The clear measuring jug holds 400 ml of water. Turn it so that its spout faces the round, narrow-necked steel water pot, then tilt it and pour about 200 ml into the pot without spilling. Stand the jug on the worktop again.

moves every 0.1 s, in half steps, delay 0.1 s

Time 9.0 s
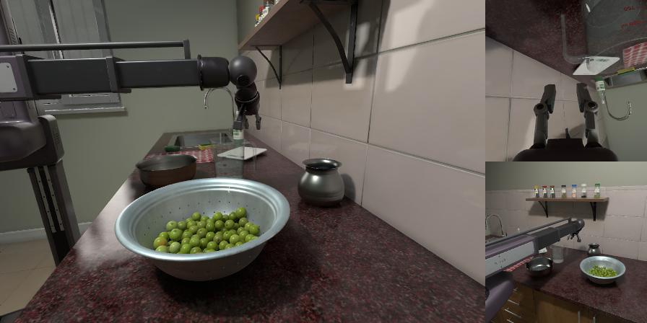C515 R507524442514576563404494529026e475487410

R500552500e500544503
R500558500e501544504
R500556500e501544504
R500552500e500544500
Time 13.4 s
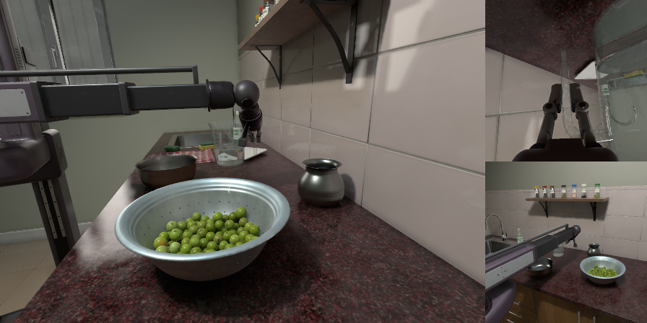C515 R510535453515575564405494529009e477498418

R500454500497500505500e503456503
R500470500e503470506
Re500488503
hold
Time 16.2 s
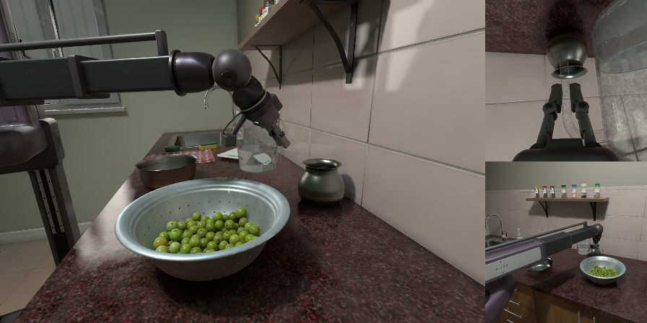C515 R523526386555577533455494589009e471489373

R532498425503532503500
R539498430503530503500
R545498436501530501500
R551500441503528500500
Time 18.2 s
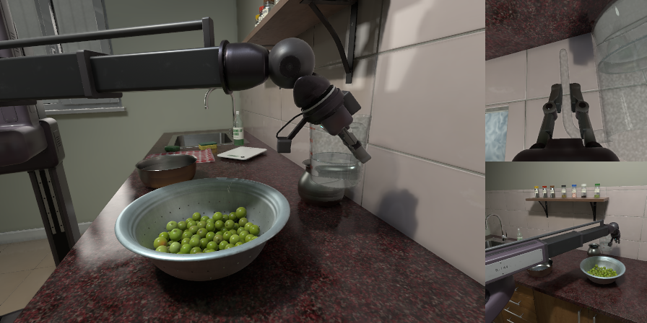C515 R551526355564576501504495600009e494489359

R499498496489500499500
R499498496484500501500
R499496499479500500500
R497494503476500500500
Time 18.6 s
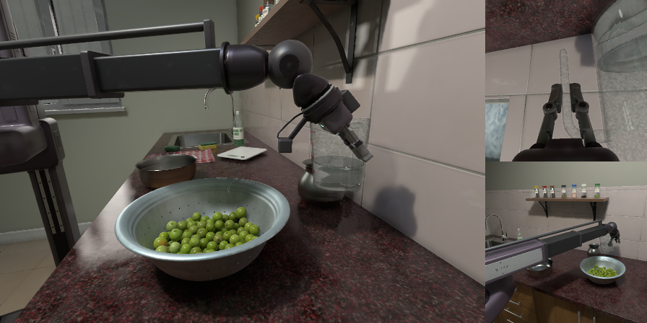C515 R551526354565576493504506600009e494489362

R498492507474500501500
R499490511472500501500
R501486516469502501500
R500482521469500501500
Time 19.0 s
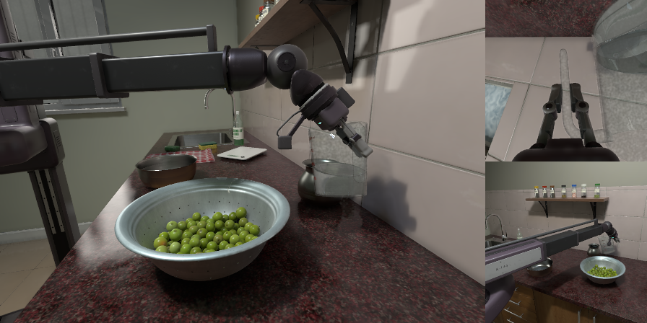C515 R551524355564573476504529596009e494489370

R500480521469500501500
R500478524469500501500
R500476527469500501500
R498476528469500501500
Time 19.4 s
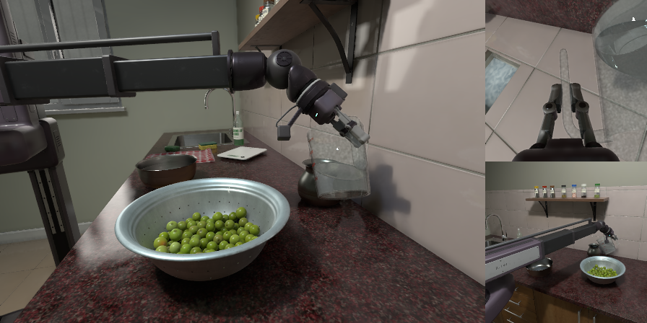C515 R552520360563564457504553585009e495488383

R499474525470500503500
R500474524474500501500
R502474523476500500500e503506543
R500476521476500500500e502508538
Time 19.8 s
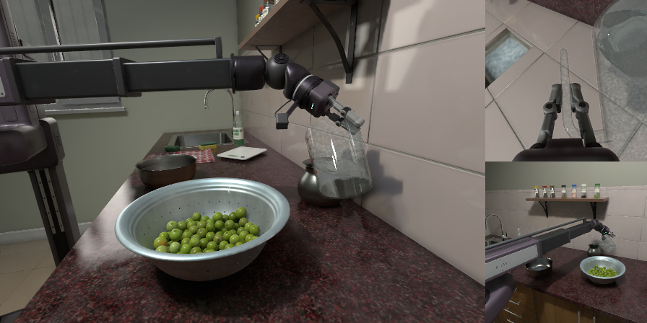C515 R552515365563554444503570571009e495488394

R500478521479500500500e502506536
R499478520482500500500e501504531
R499480517484500501500e501504528
R499482517487500501500e501504526
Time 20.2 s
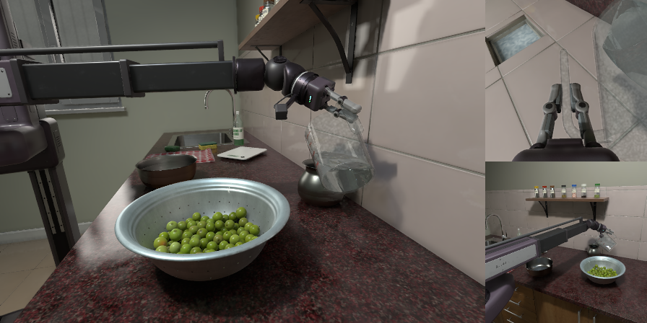C515 R552509370563542434503583556009e496489401

R499484514489500502500e500504521
R499486511490500501500e502506517
R500490508492500500500e499506514
R498492507494500500500e499506511
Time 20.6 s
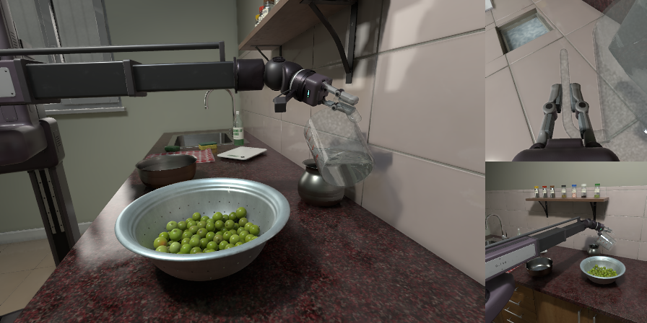C515 R552506374562536430502588547009e496488406

R498494507496500501500e500504508
R498496504e500504506
Re500504503
R500498500499500499500
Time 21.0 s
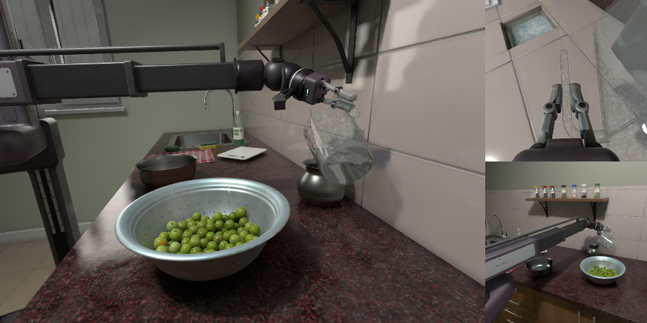C515 R552505375562533429502590544009e496489408

hold
hold
hold
hold
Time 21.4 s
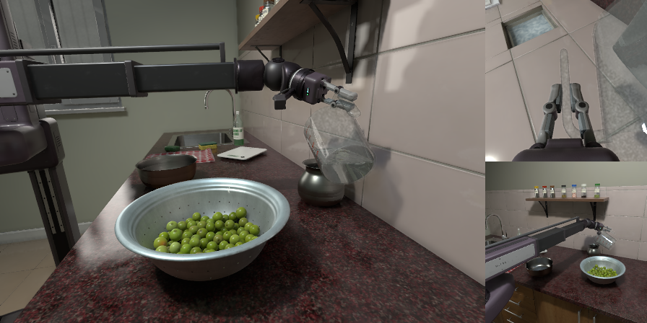C515 R552504375562533429502590543009e496488408

hold
hold
hold
hold
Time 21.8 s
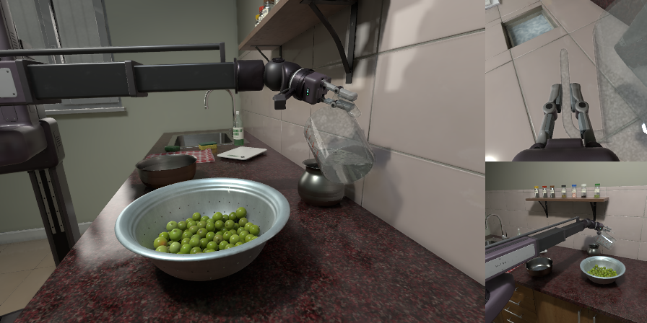C515 R552505375562533429502590543009e496488408

hold
R499502499501500501500
R497506494503500500500
R498510489510500499500
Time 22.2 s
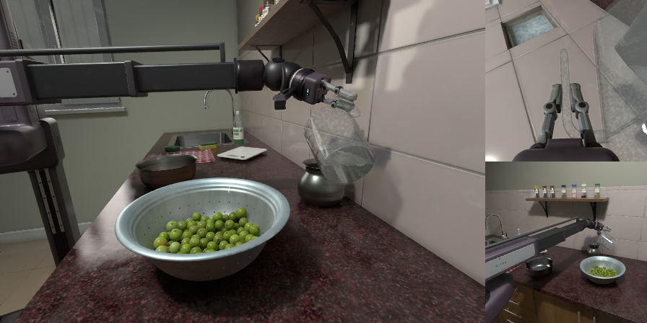C515 R552505375562533429502590544009e496488408

R499516484516500499500
R498518480517500498500
R497522479520500498500
R497528476526500499500
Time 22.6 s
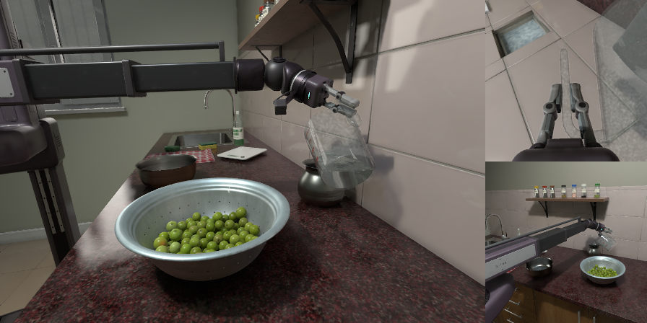C515 R552508372562539432503585552009e496489403

R499532472531500499500
R499532469534498499500
R503528468531496499500
R506524465530492500500
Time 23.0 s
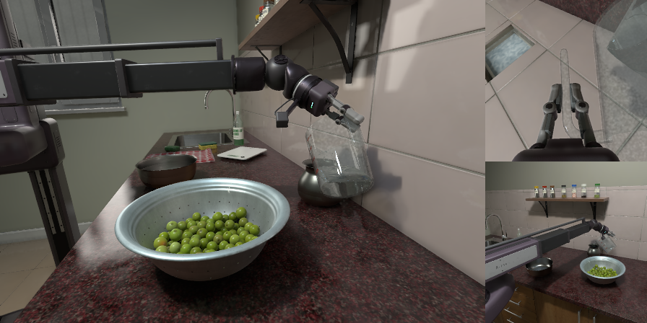C515 R552515365563553443503571570009e496489393

R511524461530488500500
R514522458531486502500
R518520457531484502500
R521516460528482502500
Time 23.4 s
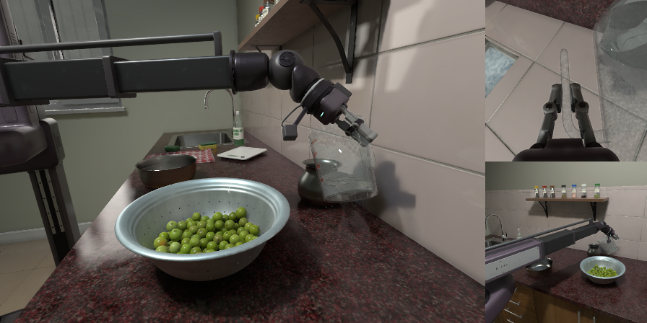C515 R554520357567564462497554584009e496489378

R522514462527480503500
R522514464528480504500
R520512466528480504500
R519508473528482504500
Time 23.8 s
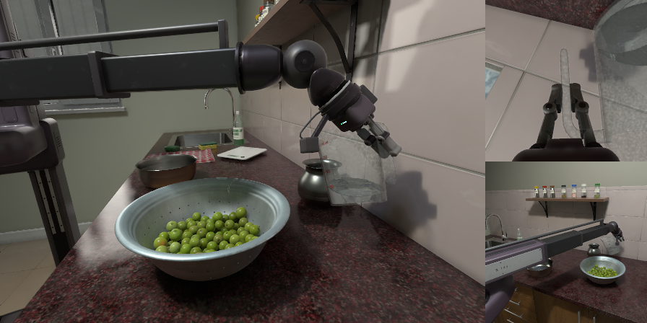C515 R559524348569571486482535592009e501489359

R517506480527484506500
R514504482524486506500
R512504487522488507500
R508502491521490508500
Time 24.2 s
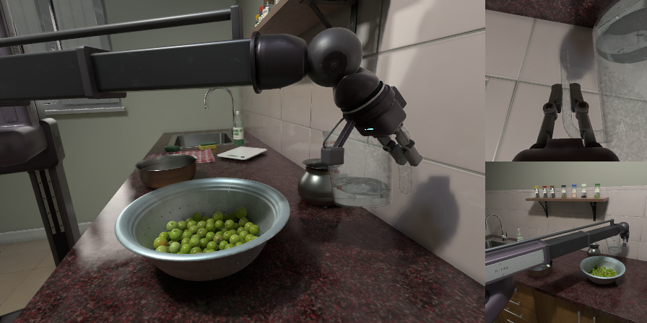C515 R563525343566575508469516594009e506489345

R506502495519492507500
R501500499518494505500
R500498500515496505500
R499498501512498505500
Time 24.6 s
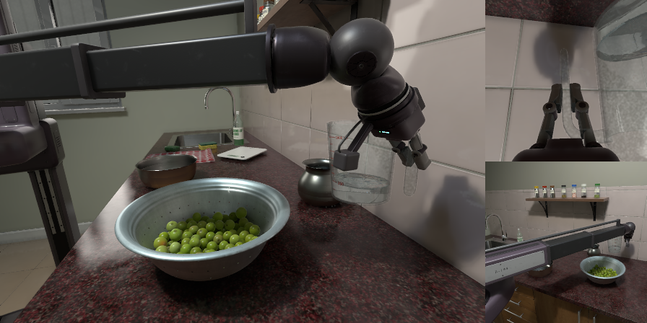C515 R565526342561576523463502593009e510489337

R499498501510500505500
R499500501508500503500
hold
hold
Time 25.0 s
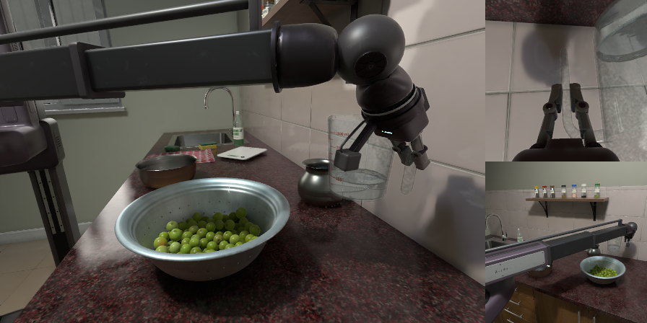C515 R565526342559576528462495592009e511489335

hold
hold
R500498500504500502500
R500502500
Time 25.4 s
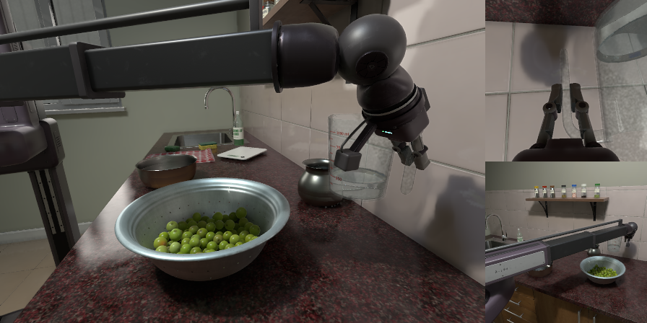C515 R565526342559576529462495592009e512489335

R499512499e499516499
R497528500e497530500
R497542500e499540501
R500554500e503544503
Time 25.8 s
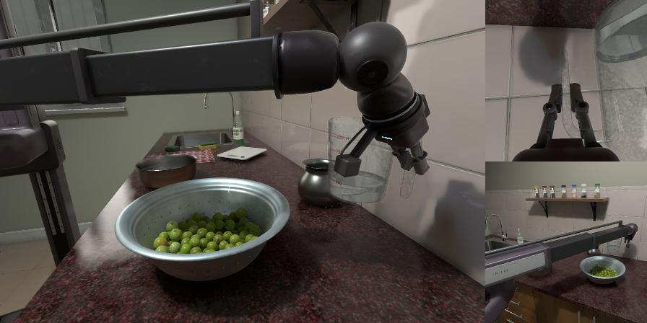C515 R565529342558576529462494592009e512492334

R500554500e504544502
R499550501e501544501
R497550500e499544501
R499550499e500544500
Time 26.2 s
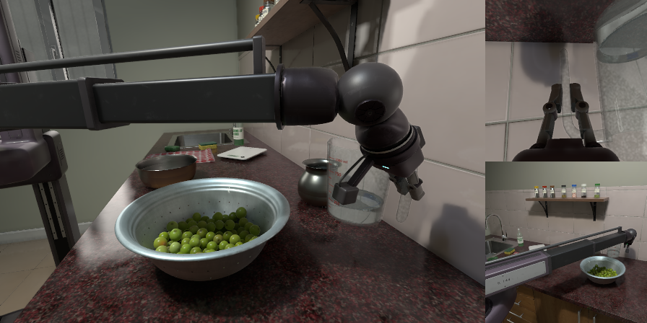C515 R565540342557577529462494592009e512502335

R499550499e500544500
R499542499e496544498
R497528500e493536498
R497512500e497518500
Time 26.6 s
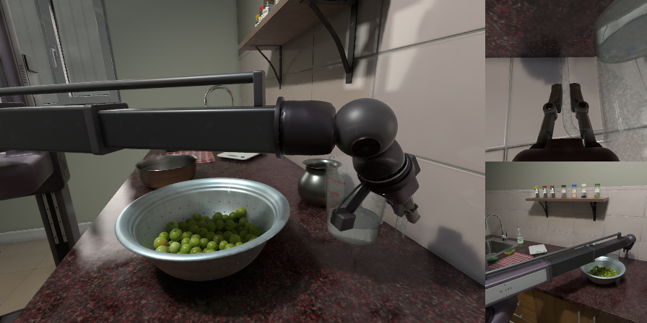C515 R565549342558576529462494592009e512512334

Re500504500
hold
R500498500
hold
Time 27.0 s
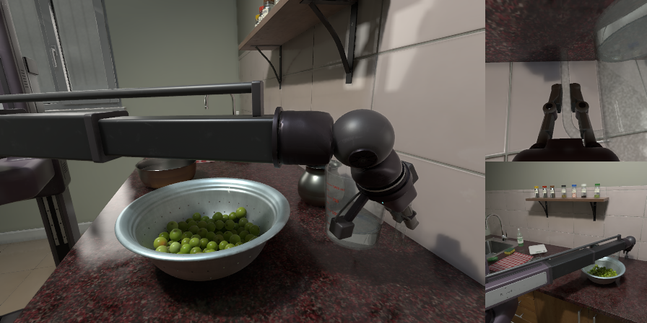C515 R565551342558576529462494592009e512514334

hold
R500500500500500500517
hold
hold
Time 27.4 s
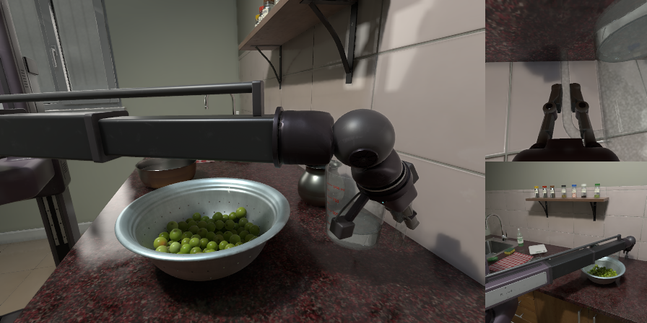C515 R565551342559576529462494592009e512514334

hold
hold
hold
hold
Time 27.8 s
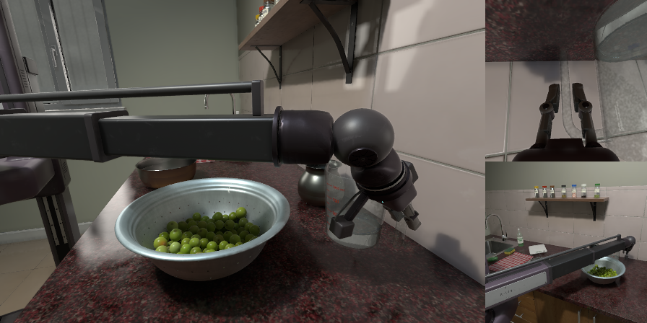C515 R565551342558576529462494592021e512514334

hold
hold
hold
hold
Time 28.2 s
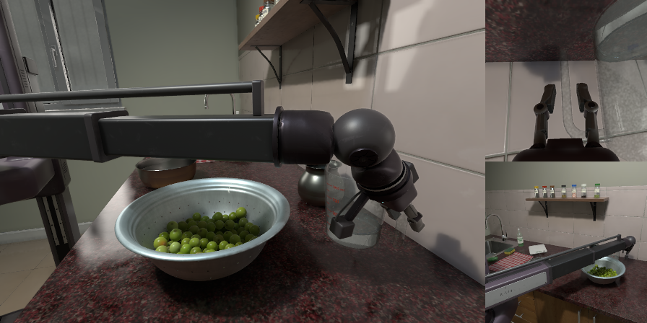C515 R565551342558576529462494592026e512514334

R494500500503500500500
R487500498
R478500493503500500500
R471500488
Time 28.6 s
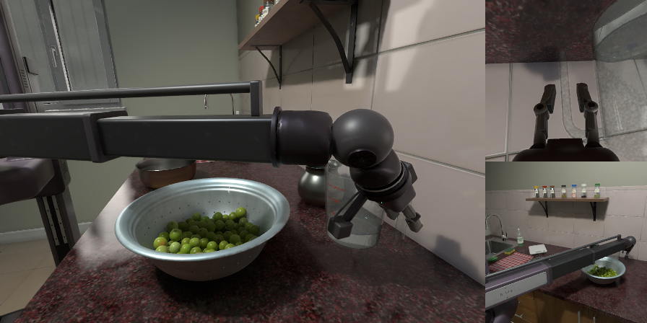C515 R564551342558576530462493592026e511514334

R467500487
R468500488
R476500492
R486500494
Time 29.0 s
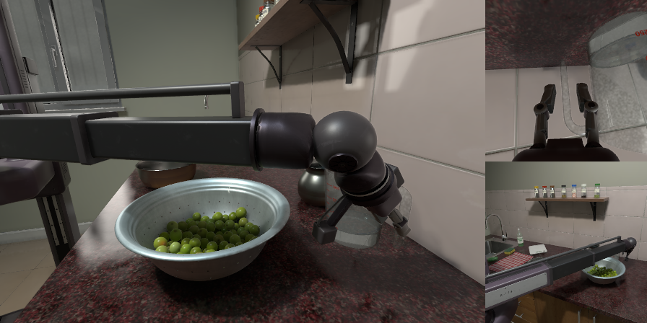C515 R557551339558575531462492592026e504514331

hold
R499500499
hold
hold
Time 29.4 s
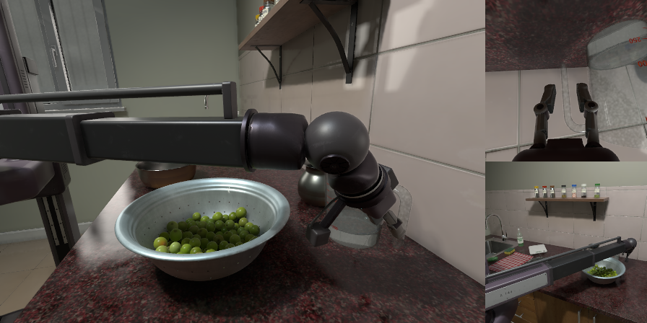C515 R555551338558575531462492592026e502514331

hold
hold
hold
R500496500
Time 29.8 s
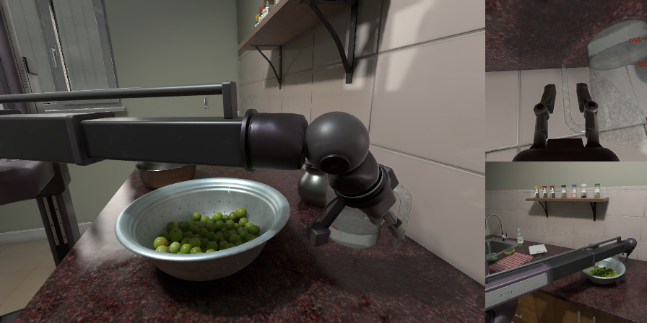C515 R555551338558575531462492592026e502514331

R500484500e500484500
R500468500e500468500
R499454499e499460499
R499446499e495456497
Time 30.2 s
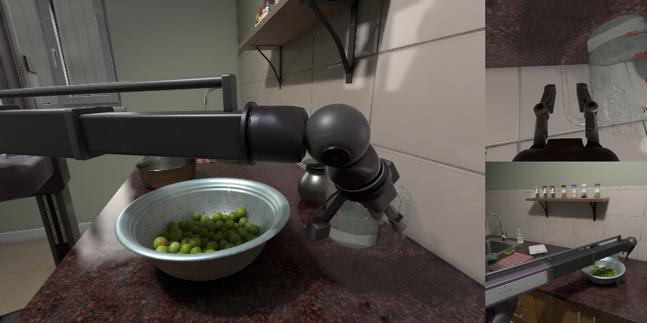C515 R555548338558575531462492592026e502511331

R500444500e496456498
R500448500e499456499
R500448500e500458500
R500448500e499458499
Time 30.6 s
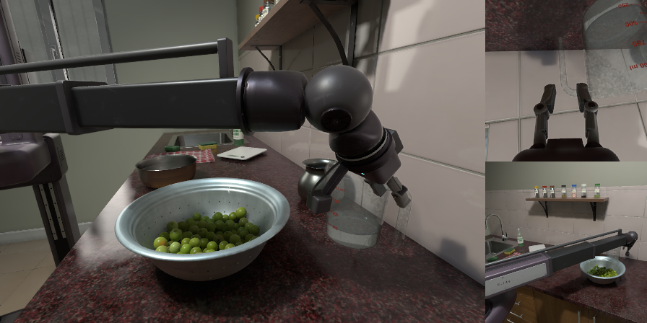C515 R555537338559574531462492592026e502501330

R500448500e500456500
R500458500e504458502
R500474500e505468503
hold
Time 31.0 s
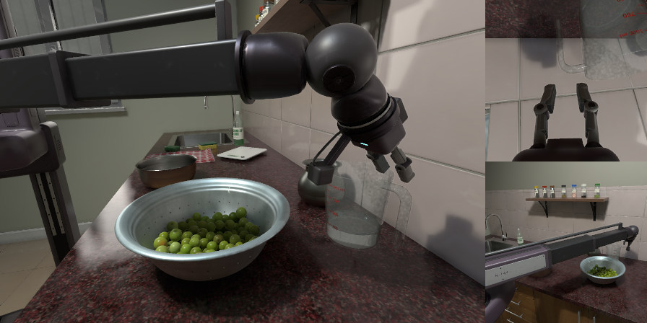C515 R555527338559575531462492592026e502491330

hold
hold
hold
hold
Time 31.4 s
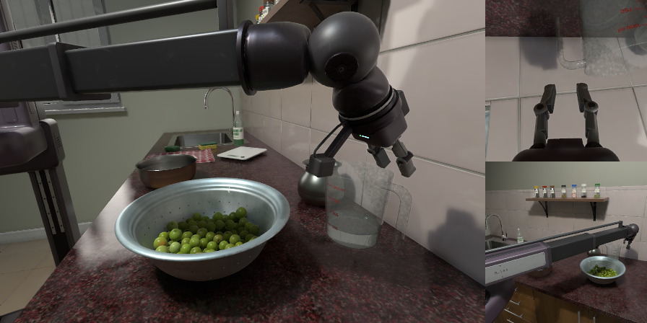C515 R555526338558576531462492592026e502489331

hold
hold
hold
hold
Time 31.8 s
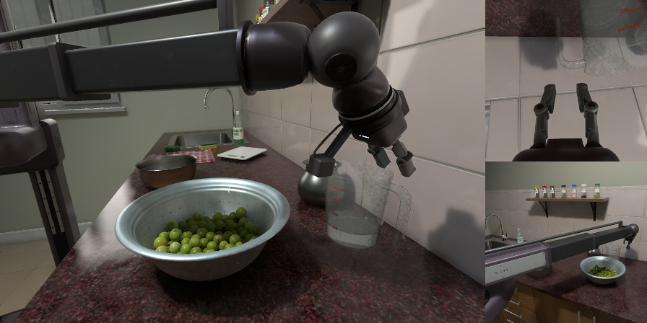C515 R555526338558575531462492592026e502489331

hold
hold
hold
hold
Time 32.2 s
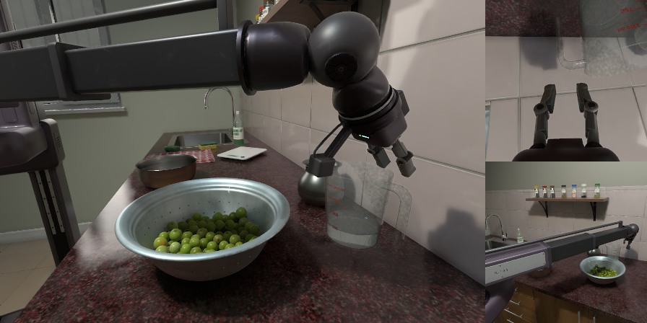C515 R555526338558575531462492592026e502489331

hold
hold
hold
hold
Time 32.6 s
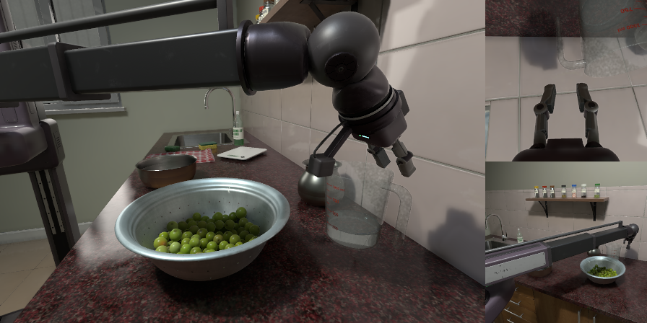C515 R555526338558575531462492592026e502489331

hold
hold
hold
hold
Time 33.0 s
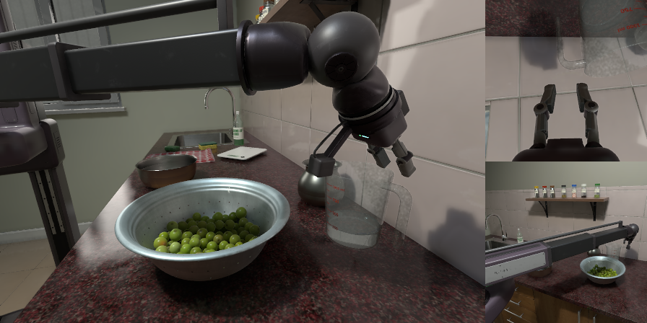C515 R555526338558575531462492592026e502489331

hold
hold
hold
hold
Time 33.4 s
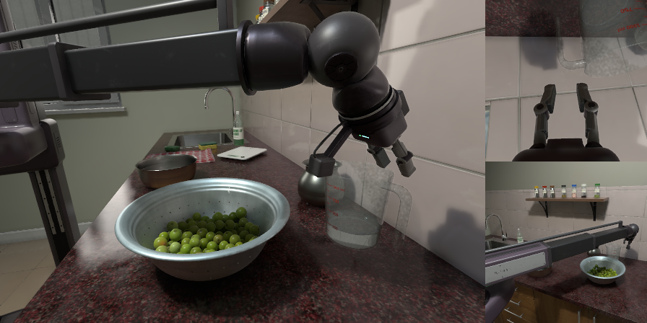C515 R555526338558575531462492592026e502489331

hold
hold
hold
hold
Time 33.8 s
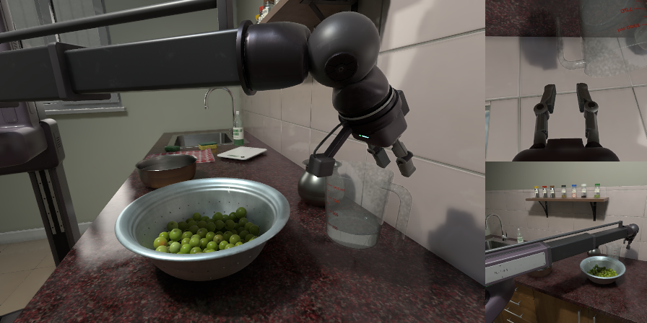C515 R555526338558575531462492592026e502489331

hold
hold
hold
hold
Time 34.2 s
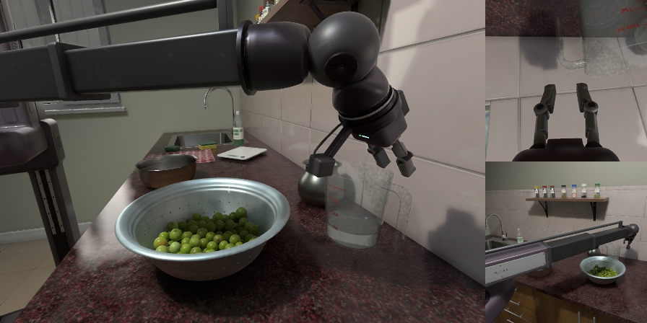C515 R555526338558575531462492592026e502489331

hold
hold
hold
hold
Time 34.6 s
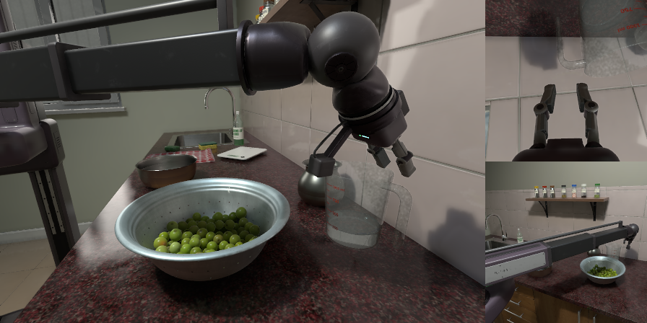C515 R555526338558575531462492592026e502489331

hold
hold
hold
hold
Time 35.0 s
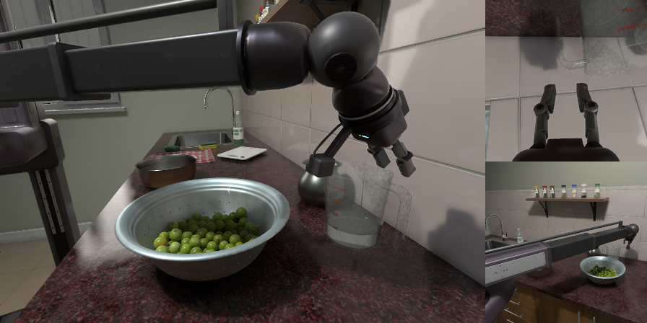C515 R555526338558575531462492592026e502489331

hold
hold
hold
hold
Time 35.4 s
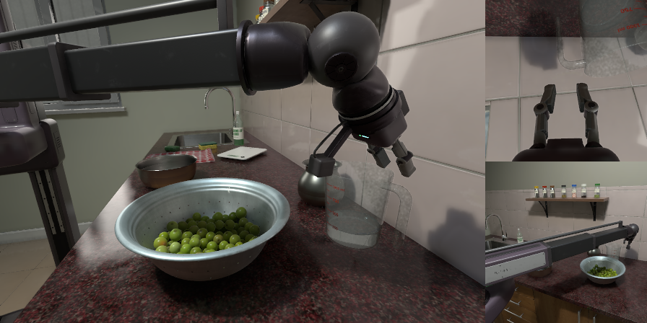C515 R555526338558575531462492592026e502489331

hold
hold
hold
hold
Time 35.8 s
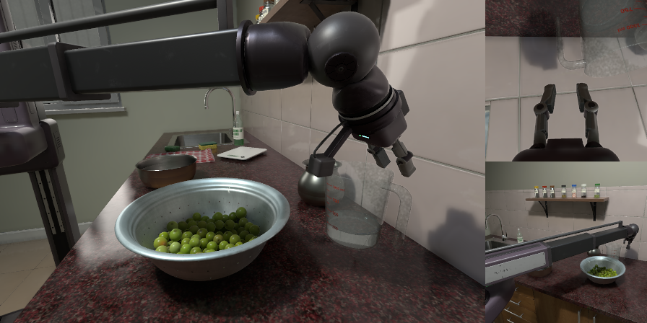C515 R555526338558575531462492592026e502489331

hold
hold
hold
hold
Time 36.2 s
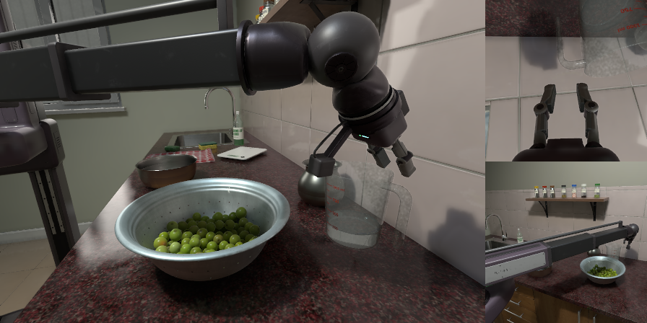C515 R555526338558575531462492592026e502489331

hold
hold
hold
hold
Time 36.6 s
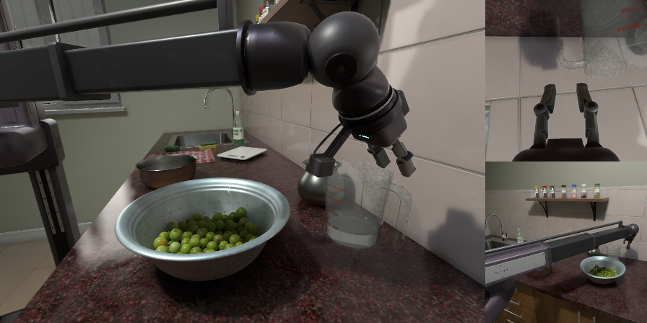C515 R555526338558575531462492592026e502489331

hold
hold
hold
hold
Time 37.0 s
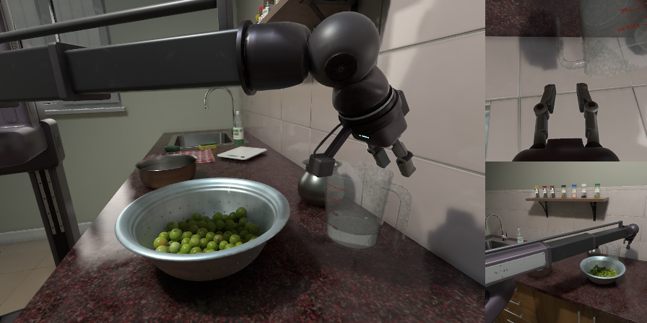C515 R555526338558575531462492592026e502489331

hold
hold
hold
hold
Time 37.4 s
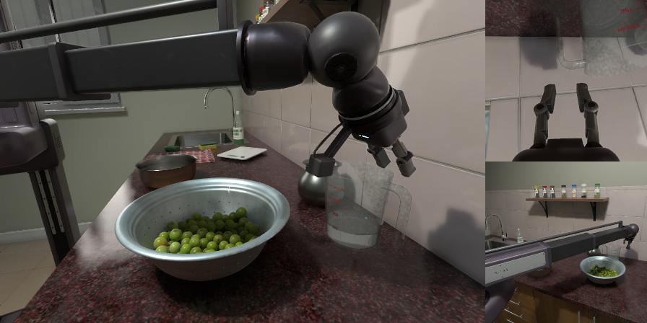C515 R555526338558575531462492592026e502489331

hold
hold
hold
hold
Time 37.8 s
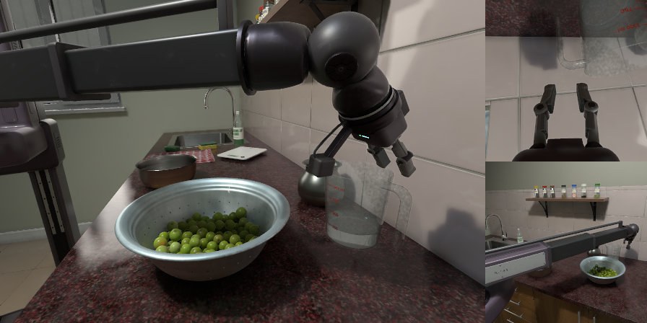C515 R555526338558575531462492592026e502489331

hold
hold
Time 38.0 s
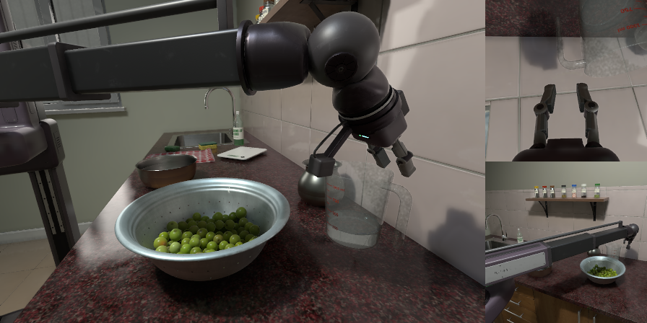C515 R555526338558575531462492592026e502489331

hold
hold
hold
hold
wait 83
done
